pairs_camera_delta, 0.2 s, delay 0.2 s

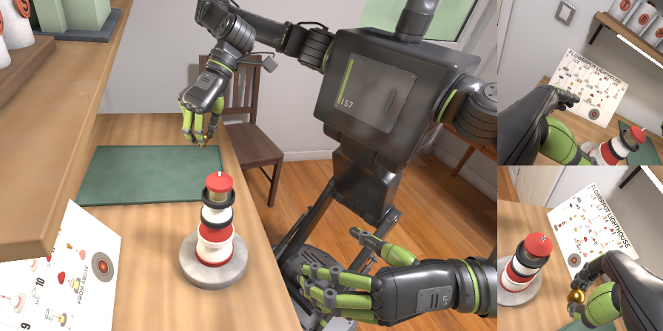R -99 -64 628, -14 79 60, -56 44 -70, 18, tips 15 28 124, 24 59 125, 6 63 125, -10 43 56, -22 41 51. L 119 121 399, -63 -18 75, 76 -31 57, 96, tips 15 12 123, 21 -106 124, 4 -106 125, -13 -107 122, -28 -104 102. Base. Camera 625, 12 -80 -59

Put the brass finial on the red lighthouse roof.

R: position x=+40 y=+23 z=-87 rotation rx=+0.6 ry=-4.7 rz=-3.8 grip=-15 thumb thumb_x=+1 thumb_y=+12 thumb_z=-3 index index_x=-1 index_y=-6 index_z=-2 middle middle_x=+0 middle_y=-6 middle_z=-2 ring ring_x=+0 ring_y=+0 ring_z=+0 little little_x=+1 little_y=-1 little_z=+1 | L: position x=+0 y=+0 z=+0 | base forward=+0 left=+0 turn_left=+0.0
